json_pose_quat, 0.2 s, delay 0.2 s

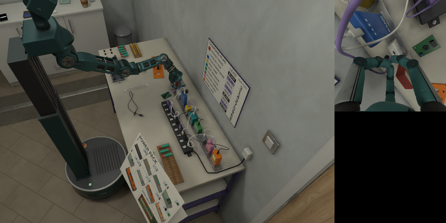R 726 -33 104, 28 -10 -95, -44 87 -22, 1, tips 0 -7 137, 9 5 153, -9 5 137. Base. Camera 221 -1145 1298, 22 60 -77, 94 -34 1
{"arm": {"position": [0.726, -0.033, 0.104], "rotation": [0.127, -0.238, 0.960, -0.081], "gripper": 0.001, "thumb": [0.000, -0.007, 0.137], "index": [0.009, 0.005, 0.153], "middle": [-0.009, 0.005, 0.137]}, "base": [0.000, 0.000, 0.000]}

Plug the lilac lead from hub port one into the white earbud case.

{"arm": {"position": [0.727, -0.033, 0.105], "gripper": 0.000, "thumb": [0.000, 0.005, 0.126], "index": [0.004, 0.002, 0.151], "middle": [0.007, -0.004, 0.123]}}
